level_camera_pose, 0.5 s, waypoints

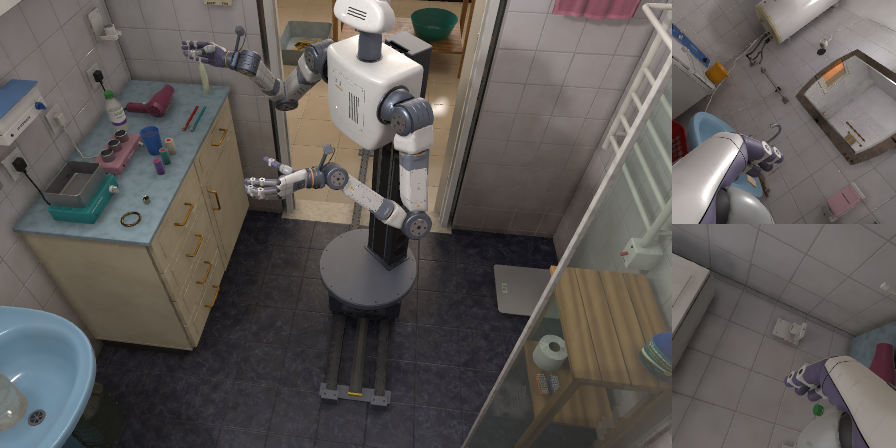R -518 808 1569, -94 -17 -28, -31 19 93, 96, tips 15 -12 123, 21 106 124, 4 106 125, -13 107 122, -28 104 102. L -227 903 1042, -93 -12 34, 34 8 94, 96, tips 15 12 123, 21 -106 124, 4 -106 125, -13 -107 122, -28 -104 102. Base. Camera 2054, -1 73 68, 100 1 0
R371702642406483472469519593096t500500500i500500500m500500500r500500500l500500500 L443726511407488534534508594096t500500500i500500500m500500500r500500500l500500500 B500500500

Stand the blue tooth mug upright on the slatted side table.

L443726510407488534534508594096 B482482536
